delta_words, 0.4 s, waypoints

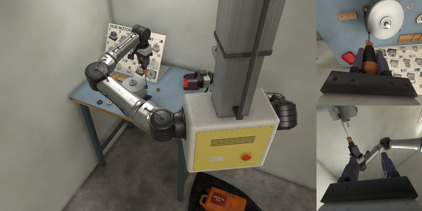R 123 913 1132, -99 0 -10, 10 0 -99, 56. L -113 854 1223, 0 100 0, -72 0 69, 29. Base. Camera 1922, -3 69 72, 100 4 0

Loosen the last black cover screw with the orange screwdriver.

R right 0 tipaway 0 L right 3 down 3 near 1 ccw 55 close 6 B500500500
